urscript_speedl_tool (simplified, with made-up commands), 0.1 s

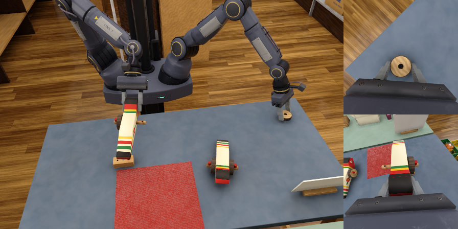R -185 712 796, -5 71 -70, -100 -1 7, 48. L 474 899 932, 24 94 -24, -69 0 -72, 56. Base. Camera 1717, -3 69 73, 100 5 0

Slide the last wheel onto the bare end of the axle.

right: speedl(in_tool([0.000, 0.000, 0.000, 0.00, 0.00, 0.00]), a=5)
right: rq_move(167)
left: speedl(in_tool([0.023, 0.030, -0.081, -0.03, -0.13, -0.01]), a=5)
left: rq_move(147)
set_base([0.000, 0.000, 0.00])
